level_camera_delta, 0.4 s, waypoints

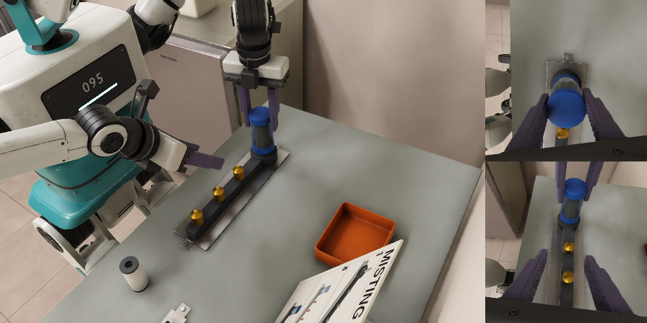R -134 541 574, 43 74 51, 77 0 -64, 59. L -17 577 712, 1 100 0, 92 0 -38, 51. Base. Camera 695, -7 70 71, 99 10 0

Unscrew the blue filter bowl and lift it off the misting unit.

R499500500 L500500500500499500491 B500500500
